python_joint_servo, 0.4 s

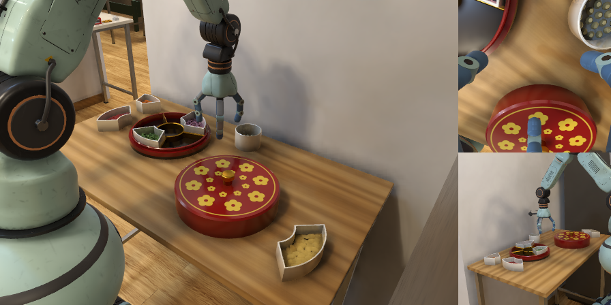R joints 2 25 110 1 37 79, 449 -12 112, 1 0 -100, 15 -99 0, 105, tips 0 -61 147, 52 30 147, -53 30 146. Torso joints 260. Base. Camera -227 -514 556, 69 48 -54, 58 -81 3
arm.servo_j([0.027, 0.431, 1.911, 0.015, 0.640, 1.377])
arm.gripper.move(0.105)
arm.move_thumb(0.000, -0.061, 0.147)
arm.move_index(0.052, 0.030, 0.147)
arm.move_middle(-0.053, 0.030, 0.146)
torso.move(0.260)
base.move(0.000, 0.000, 0.000)

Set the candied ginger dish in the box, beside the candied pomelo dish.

arm.servo_j([0.289, 0.365, 2.054, 0.069, 0.576, 1.780])
arm.gripper.move(0.106)
arm.move_index(0.053, 0.031, 0.146)
arm.move_middle(-0.053, 0.031, 0.146)
